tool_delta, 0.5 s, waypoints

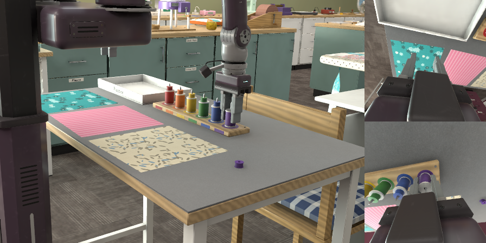R 144 336 1232, 0 100 0, 59 0 -81, 30. L -250 219 1610, 0 100 0, 59 0 -80, 46. Base. Camera 378, 1 28 96, 100 -3 0

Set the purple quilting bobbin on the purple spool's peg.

R500501495500500500510 B500500500
